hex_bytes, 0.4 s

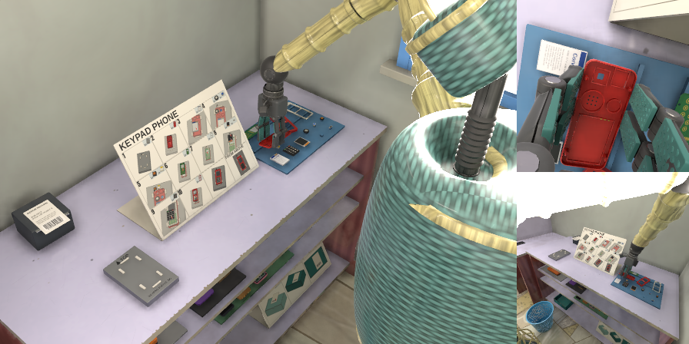R 52 1199 1569, -2 99 -14, -75 8 65, 49. Camera 1264, 1 65 76, 100 -1 0

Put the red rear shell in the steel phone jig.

A7B4DB8A279B832A76975
